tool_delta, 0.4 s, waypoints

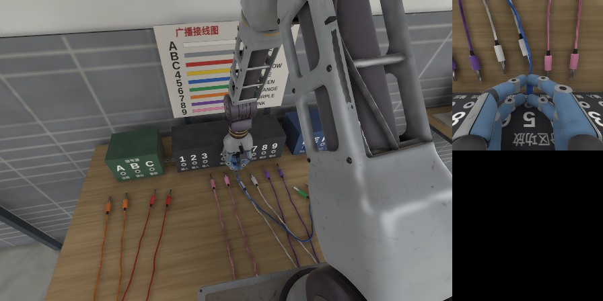R 39 580 483, 0 100 1, -98 0 -21, 0, tips 18 -7 146, 18 6 146, -18 5 142, -18 -12 145. Base. Head -10 47. Camera 637, 0 73 69, 100 0 0

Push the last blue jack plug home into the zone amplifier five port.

R500501502500500500526t500486501i500514501m500516506r500494501
